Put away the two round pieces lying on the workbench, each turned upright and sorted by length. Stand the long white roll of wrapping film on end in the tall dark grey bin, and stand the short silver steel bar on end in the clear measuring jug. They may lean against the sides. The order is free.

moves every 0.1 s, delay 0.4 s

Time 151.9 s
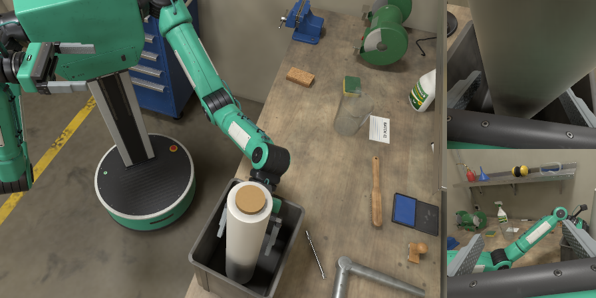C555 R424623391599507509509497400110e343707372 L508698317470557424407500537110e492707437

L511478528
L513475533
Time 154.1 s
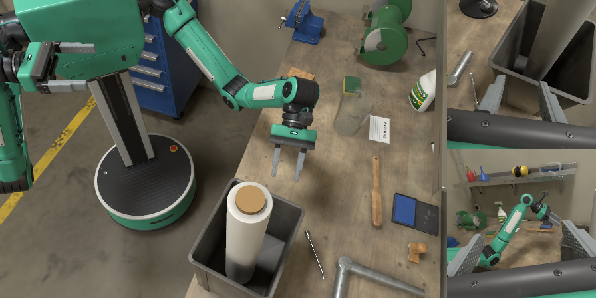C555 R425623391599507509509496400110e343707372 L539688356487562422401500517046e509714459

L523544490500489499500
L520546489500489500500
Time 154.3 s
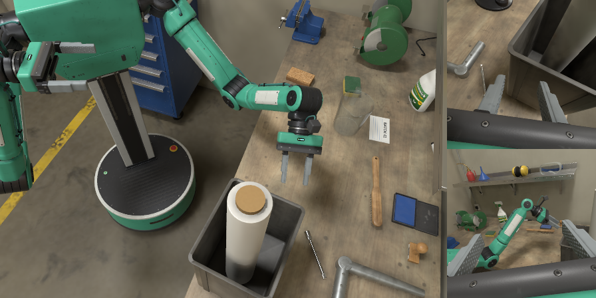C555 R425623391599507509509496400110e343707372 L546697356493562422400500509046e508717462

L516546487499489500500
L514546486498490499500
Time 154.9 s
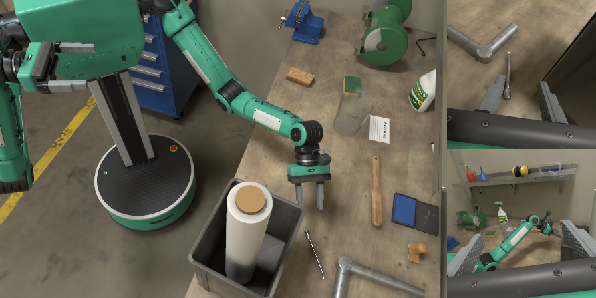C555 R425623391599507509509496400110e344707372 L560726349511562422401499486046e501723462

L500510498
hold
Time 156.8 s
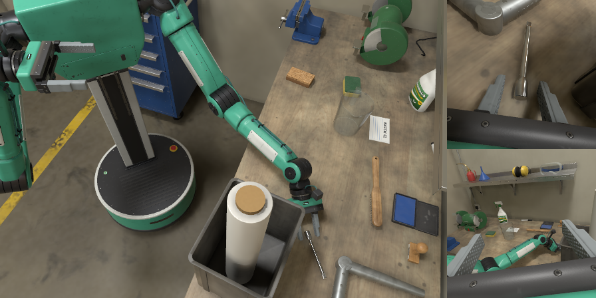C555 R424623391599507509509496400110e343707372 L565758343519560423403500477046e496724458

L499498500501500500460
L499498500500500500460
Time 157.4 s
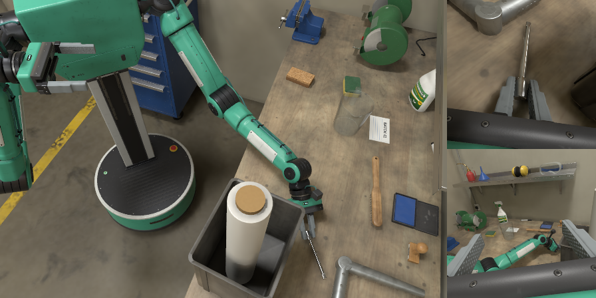C555 R425623391599507509509497400110e343707372 L565758343519561423403500476017e496725458

L499491501
L499483502500500499500
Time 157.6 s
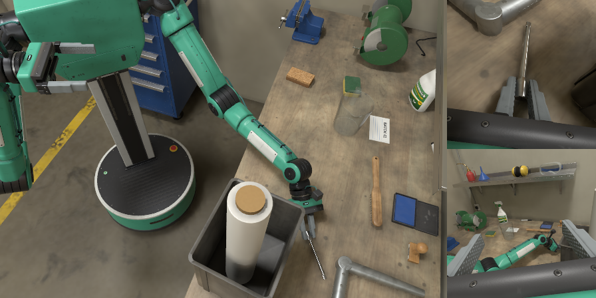C555 R425623391599507509509496400110e343707372 L565758343519561423403500476017e496724458

L501473504500500496500e506499503
L504468507501501492500
L509462513504503485500
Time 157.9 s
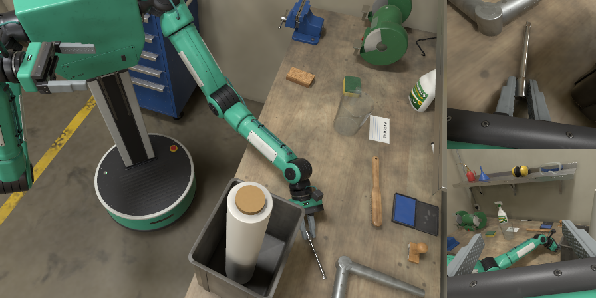C555 R425623391599507509509496400110e343707372 L565758343519561423403500476017e496724458

L514460519507505478500
L519459527509505475500
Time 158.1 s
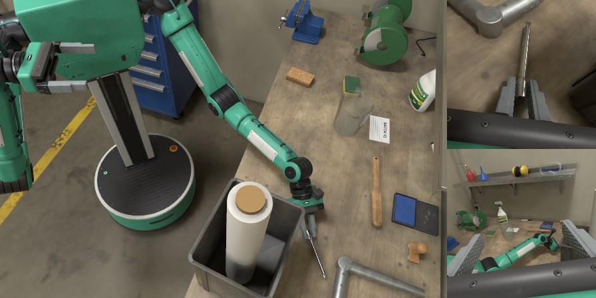C555 R425623391599507509509496400110e343707372 L565754343519561423403501476017e497725459

L522459532511505476500
L524461536512504479500e526491523
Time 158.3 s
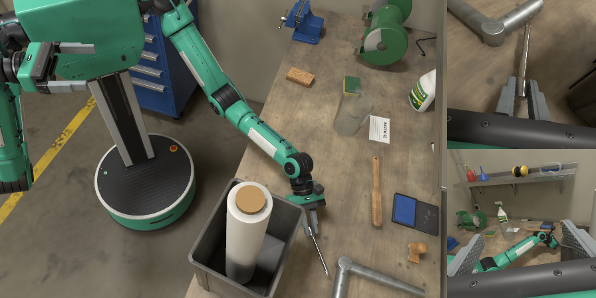C555 R425623391599507509509496400110e343707372 L566747345523560424403508477017e498725462

L525463538513504480500e528487525
L526465541514505482500
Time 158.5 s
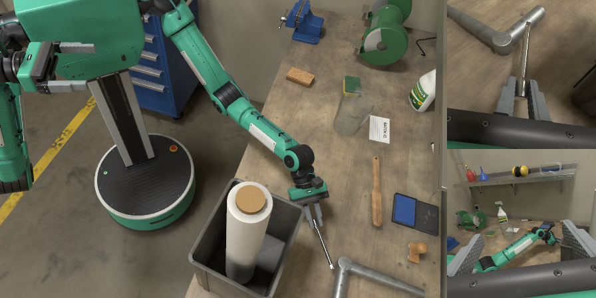C555 R424623391599507509509496400110e343707372 L570739349531560426405526482017e502725466

L525466542515505483500
L525468542515504485500
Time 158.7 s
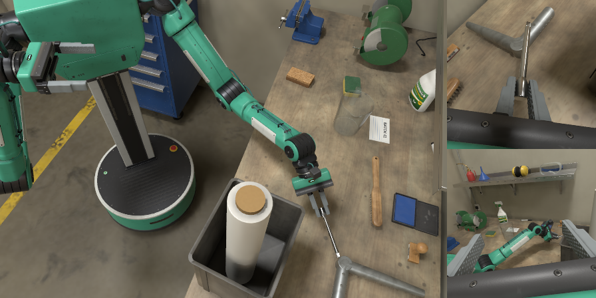C555 R424623391599507509509496400110e343707372 L573733354537560429409540486017e504725469

L525470543516504487500
L525470544517505488500e527476525
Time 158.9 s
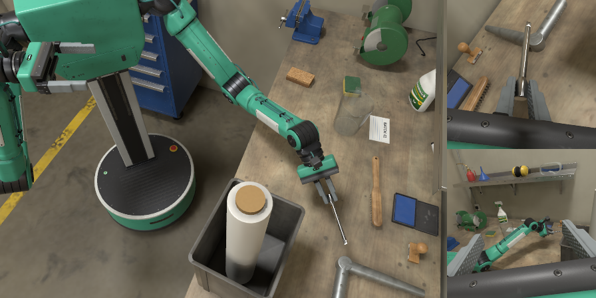C555 R425623391599507509509497400110e343707372 L580723364546561435418556495017e513721477

L524471545517505489500e526474527
L524472546518505490500
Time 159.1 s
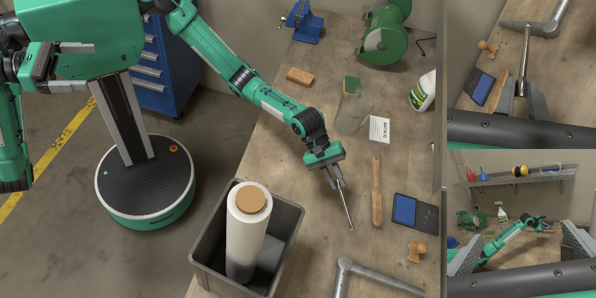C555 R425623391599507509509496400110e343707372 L585717373551562440425566505017e518717483

L524473547519506491500
L523475548519506493500
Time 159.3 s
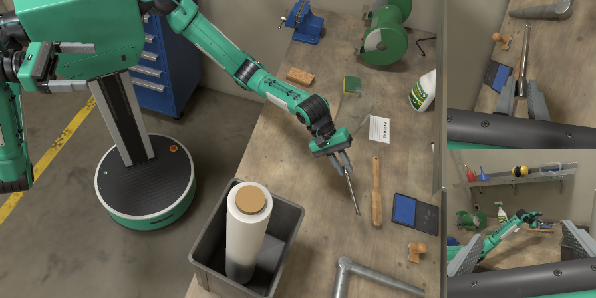C555 R425623391599507509509496400110e343707372 L590712379554564445430570513017e521715485

L523476549520507494500
L522478549521507496500
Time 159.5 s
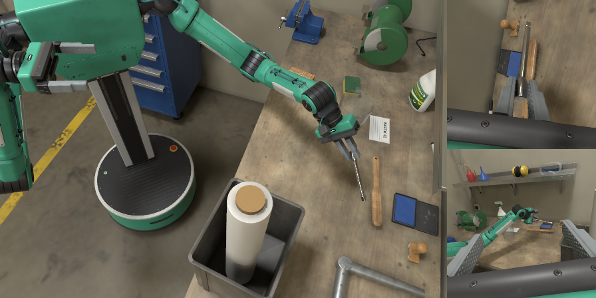C555 R425623391599507509509496400110e343707372 L596705391558566453438574527017e529707494

L522478550522508497500e515467522
L521480551522509499500e513467521
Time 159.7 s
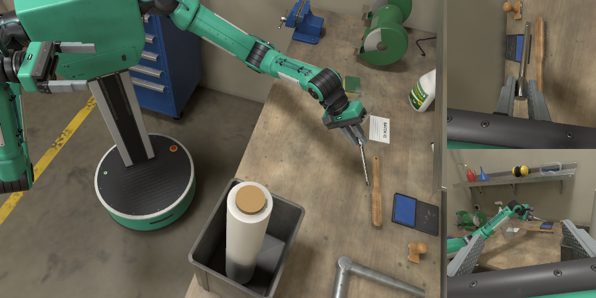C555 R425623391599507509509496400110e343707372 L600701398560568458443573537017e531704497

L521482552523510501500e511468519
L518485550523512503500
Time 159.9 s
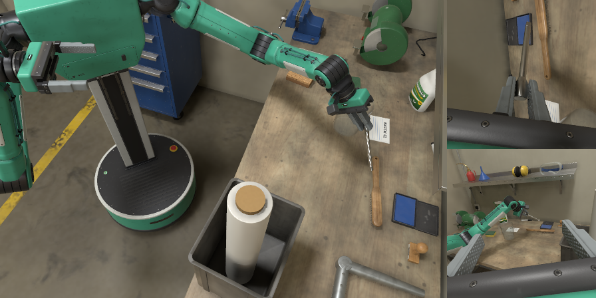C555 R425623391599507509509496400110e343707372 L607696411561572467450568554017e536695505

L516488548523513505500
L514492544522514508500
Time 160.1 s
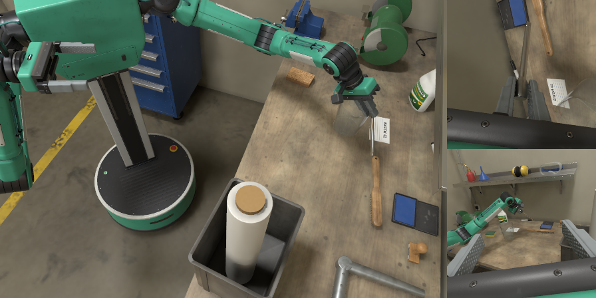C555 R425623391599507509509496400110e343707372 L612692421561575475454559567017e539688511

L511496538521514510500
L508499531517514510500
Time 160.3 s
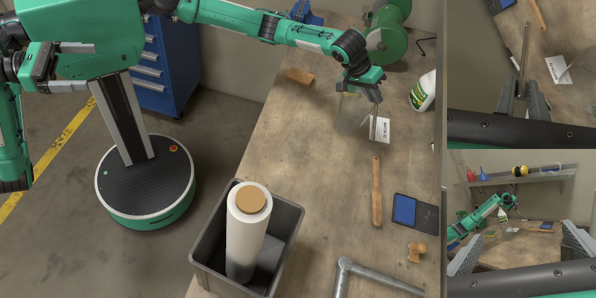C555 R425623391599507509509496400110e343707372 L616689432558580484459546579017e541682514

L505502524513513510500
L503504517509510508500
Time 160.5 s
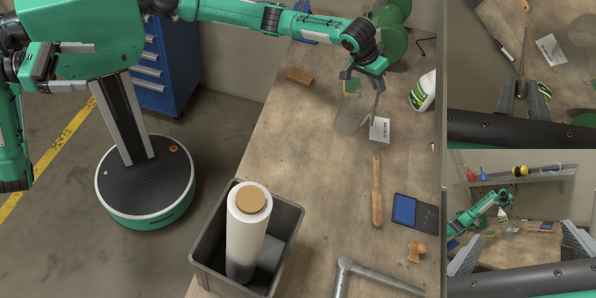C555 R425623391599507509509496400110e343707372 L620687442553584492466530589017e542677516

L501504512505506505500
L500502507503503503500
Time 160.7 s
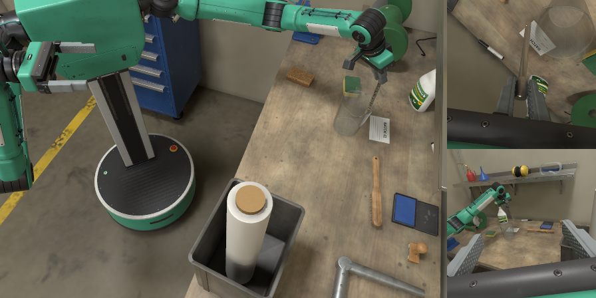C555 R425623391599507509509496400110e343707372 L622686448548588497472518594017e542675516

L499500503501501501500
hold
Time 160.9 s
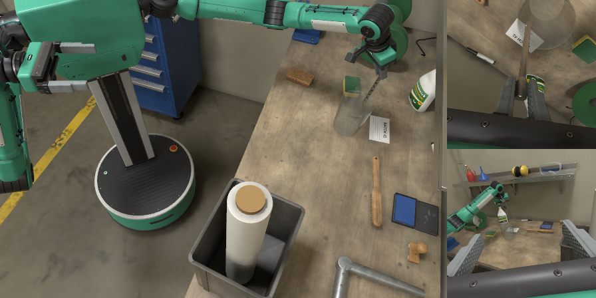C555 R425623391599507509509496400110e343707372 L624687454540592503482505598017e543673515

hold
L498508501
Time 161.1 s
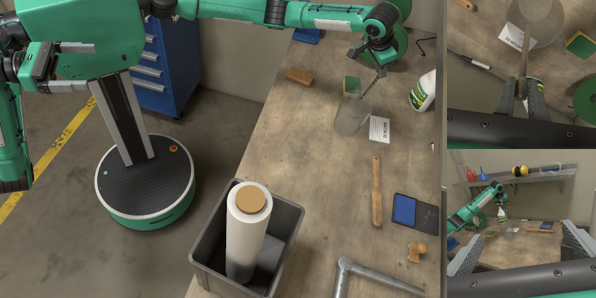C555 R425623391599507509509496400110e343707372 L624689456537593504486501599017e543673515

L498520501
L498535501
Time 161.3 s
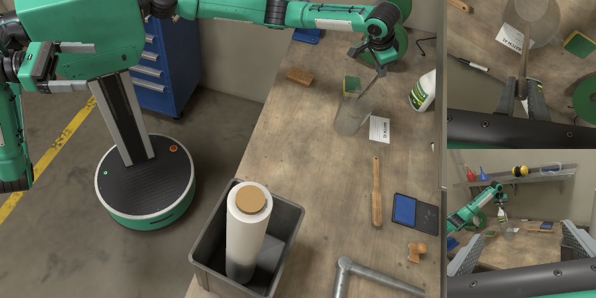C555 R425623391599507509509496400110e343707372 L625689456536593505486500599017e543673514

L499544501
L498549501
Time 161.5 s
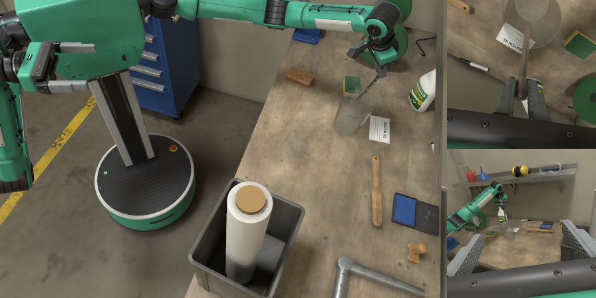C555 R425623391599507509509496400110e343707372 L625689456536593504486501599017e543673515

L498548501
L497543501
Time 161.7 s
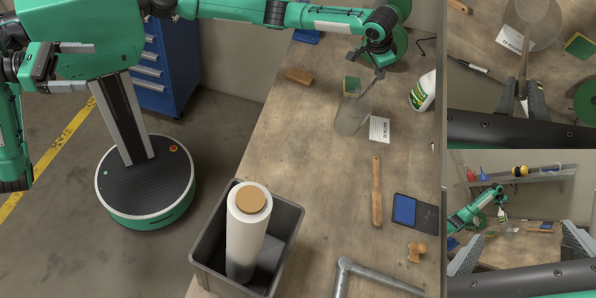C555 R425623391599507509509496400110e343707372 L625695456537593505486501599017e542675516

L498535501
L498526501e498507498
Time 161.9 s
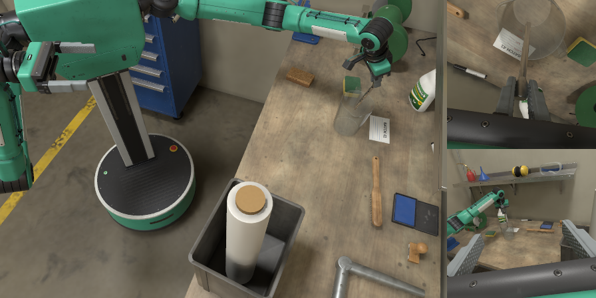C555 R425623391599507509509496400110e343707372 L625705456536593505486500599017e541679518

L498519501
L498512501
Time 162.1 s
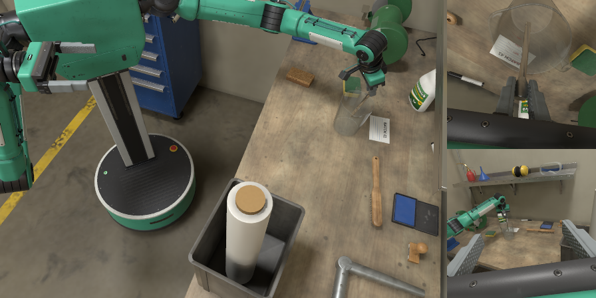C555 R425623391599507509509496400110e343707372 L625716456536593505486500599017e540682519

L498508501
hold
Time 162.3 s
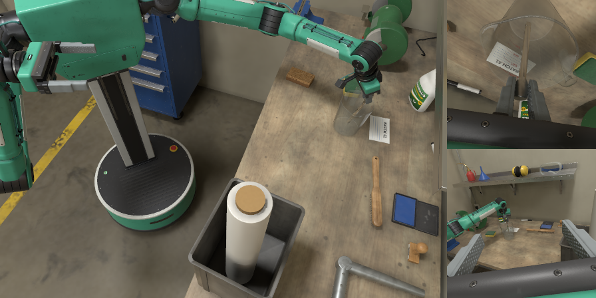C555 R425623391599507509509496400110e343707372 L625723456536593505486501599017e540683520

hold
hold
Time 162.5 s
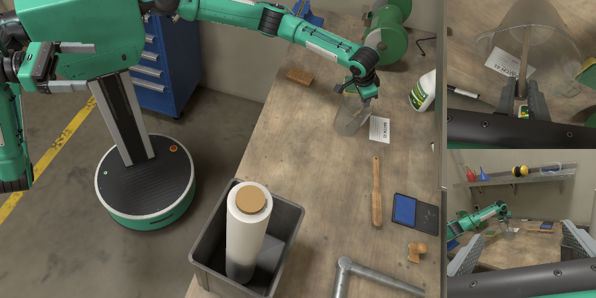C555 R425623391599507509509496400110e343707372 L625726456536593505486501599017e540684520

L499499501500500500500
hold
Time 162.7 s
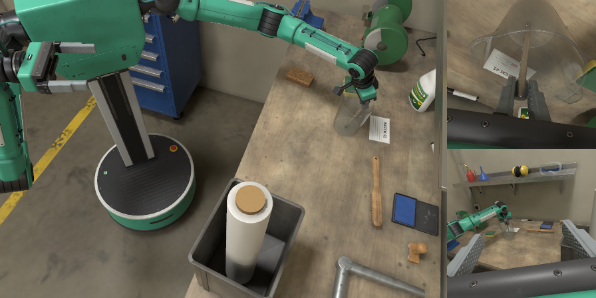C555 R425623391599507509509496400110e343707372 L625728456537593504486501599017e539684520

hold
hold
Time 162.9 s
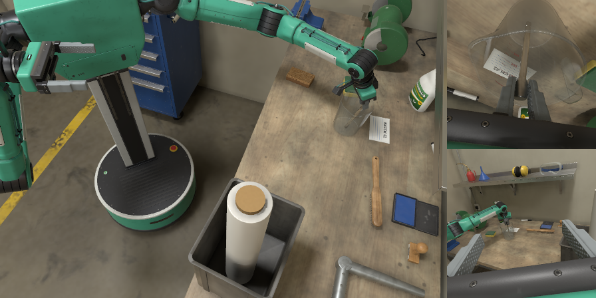C555 R424623391599507509509496400110e343707372 L625728456537593504486501599017e539684520

L498498501
hold
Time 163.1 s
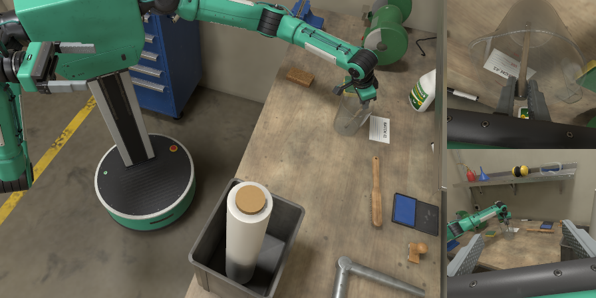C555 R425623391599507509509496400110e343707372 L625728456536593504486501599017e539684520

hold
hold
L499498501500500500512
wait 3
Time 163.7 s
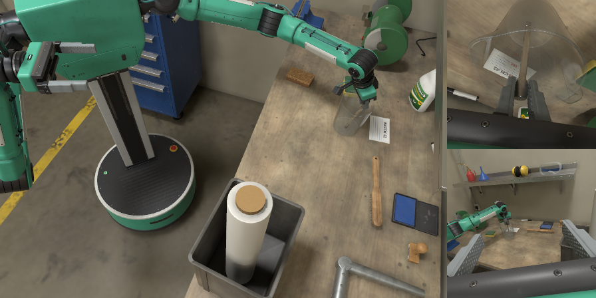C555 R425623391599507509509496400110e343707372 L625728456537593504486501599017e539684520

hold
L496497500
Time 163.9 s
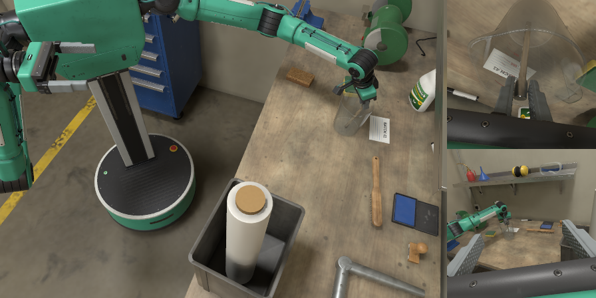C555 R425623391599507509509496400110e343707372 L625728456536593504486501599029e539684520

L494494499
L492485499501500500500
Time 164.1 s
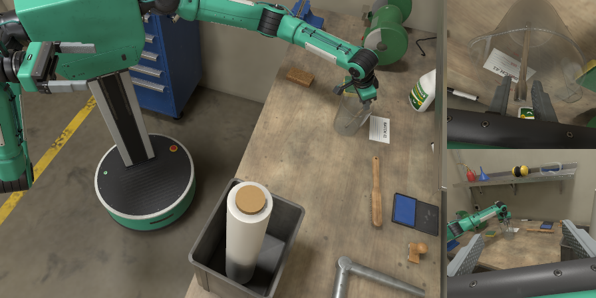C555 R425623391599507509509496400110e343707372 L625728456536593504486501599029e539684520

L490476500
L486466499
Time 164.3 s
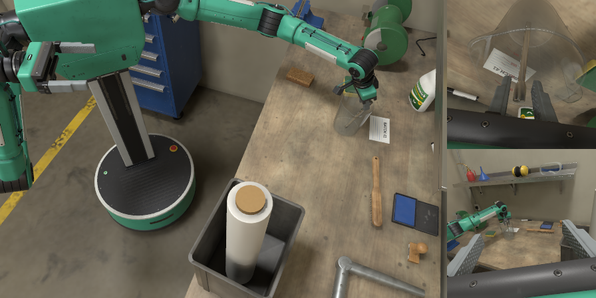C555 R425623391599507509509496400110e343707372 L625727456537593504486501599029e539684520

L483458499
L481453499
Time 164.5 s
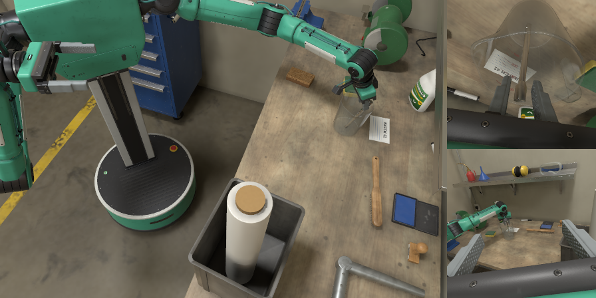C555 R425623391599507509509496400110e343707372 L623725455536593505486500599029e539683521

L480452499
L482457498
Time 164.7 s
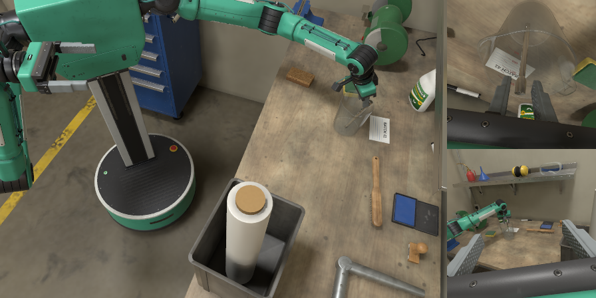C555 R425623391599507509509496400110e343707372 L621719455537593505486500599029e540681522

L486465499
L490477499
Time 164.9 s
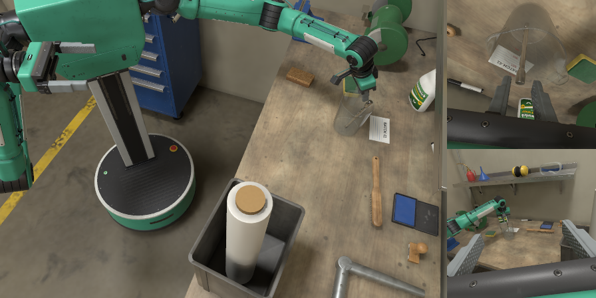C555 R425623391599507509509496400110e343707372 L617709455537593505486500599029e541678524

hold
hold
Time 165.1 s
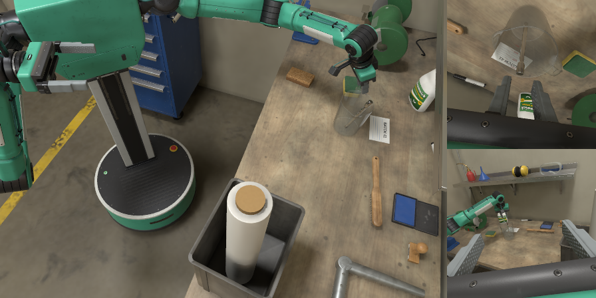C555 R425623391599507509509496400110e343707372 L614700454537593505486500599029e541676524

L498499501
L498498501
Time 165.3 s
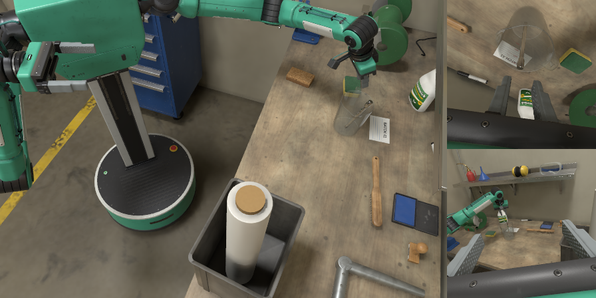C555 R425623391599507509509496400110e343707372 L612695454537593505486500599029e541675524

hold
L498498501
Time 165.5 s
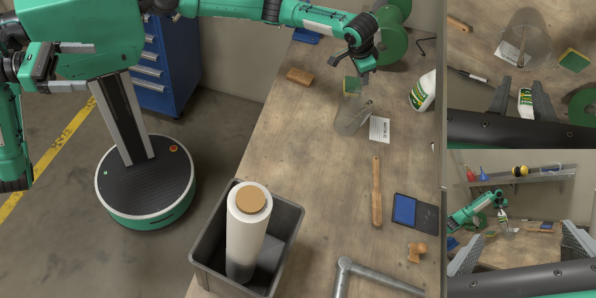C555 R425623391599507509509496400110e343707372 L611695454536593505486500599029e541675524

hold
hold
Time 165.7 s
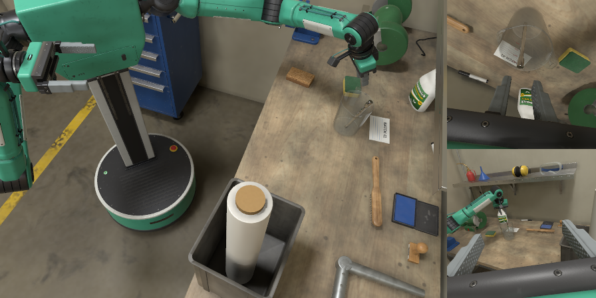C555 R425623391599507509509496400110e343707372 L611695454536593505486500599029e541675524

hold
hold
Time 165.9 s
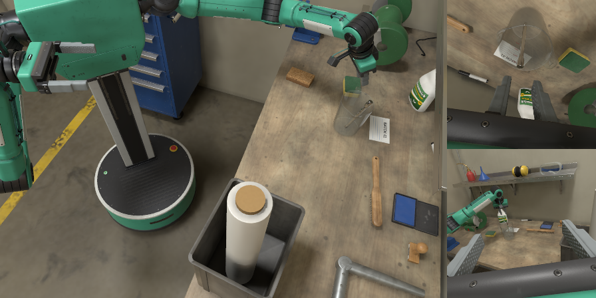C555 R425623391599507509509496400110e343707372 L611695454536593505486500599029e541675524

hold
hold
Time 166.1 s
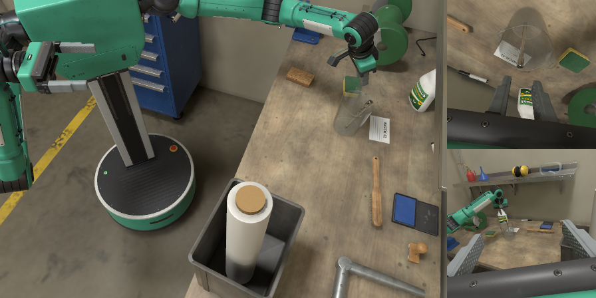C555 R425623391599507509509496400110e343707372 L611695454536593505486500599029e541675524

hold
